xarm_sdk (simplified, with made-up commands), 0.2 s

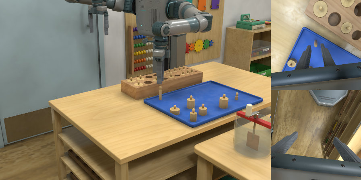R 511 -109 1017, 0 0 -100, 0 100 0, 128. L 699 531 875, 0 -1 -100, -91 -41 0, 34. Base. Camera 1992 1497 1432, -70 -62 -35, -66 76 -1
right.set_servo_cartesian([510.7, -108.9, 1017.3, -179.9, -0.1, 180.0])
right.set_gripper_position(850)
left.set_servo_cartesian([698.7, 531.0, 875.3, 179.8, -0.3, -65.7])
left.set_gripper_position(223)
base.move(0.0, 0.0, 0.0)

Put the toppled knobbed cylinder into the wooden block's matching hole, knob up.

right.set_servo_cartesian([510.6, -108.9, 1017.3, -180.0, -0.1, 180.0])
left.set_servo_cartesian([698.5, 532.5, 852.5, 179.8, 0.2, -65.6])
left.set_gripper_position(157)
